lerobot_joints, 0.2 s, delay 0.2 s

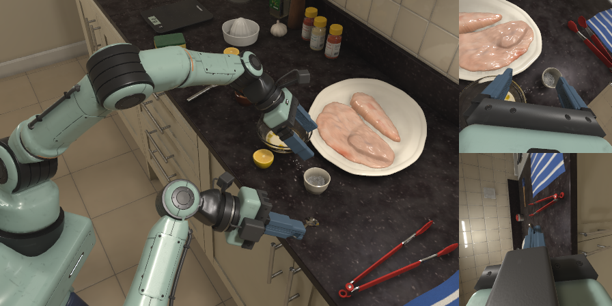R joints 7 96 93 98 18 -85 -48, 538 165 1040, 89 26 -38, -25 -42 -87, 1. L joints -20 42 -79 91 88 51 92, 522 445 1007, 70 0 -72, 5 -100 5, 90. Torso joints 340. Camera 551 -339 1722, -19 68 -70, 96 26 0
{"right_j1.pos": 6.9, "right_j2.pos": 95.5, "right_j3.pos": 93.0, "right_j4.pos": 98.0, "right_j5.pos": 18.4, "right_j6.pos": -84.6, "right_j7.pos": -47.7, "right_grip.pos": 1, "left_j1.pos": -20.3, "left_j2.pos": 42.2, "left_j3.pos": -79.1, "left_j4.pos": 91.5, "left_j5.pos": 87.6, "left_j6.pos": 50.8, "left_j7.pos": 92.3, "left_grip.pos": 96, "t1.pos": 339.8}

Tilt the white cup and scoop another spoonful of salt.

{"right_j1.pos": 6.8, "right_j2.pos": 95.5, "right_j3.pos": 93.0, "right_j4.pos": 98.0, "right_j5.pos": 18.4, "right_j6.pos": -84.6, "right_j7.pos": -47.7, "right_grip.pos": 0, "left_j1.pos": -23.0, "left_j2.pos": 45.2, "left_j3.pos": -75.7, "left_j4.pos": 91.2, "left_j5.pos": 90.7, "left_j6.pos": 48.7, "left_j7.pos": 86.8, "left_grip.pos": 96, "t1.pos": 339.6}
